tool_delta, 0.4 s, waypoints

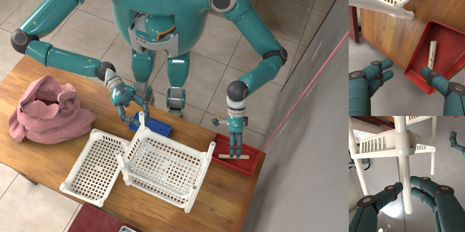R -86 955 492, 58 3 -81, 82 -2 58, 10, tips 0 -14 145, 12 13 146, -12 14 146. L 252 1095 449, 6 83 -55, 8 54 83, 50, tips 0 34 145, 12 -33 147, -12 -33 147. Base. Camera 1222, 2 88 47, 100 -3 0

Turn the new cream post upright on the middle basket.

R504499499500498500507t500496501i500504500m500504500 L500500500500500500501t500500500i500500500m500500500 B500500500
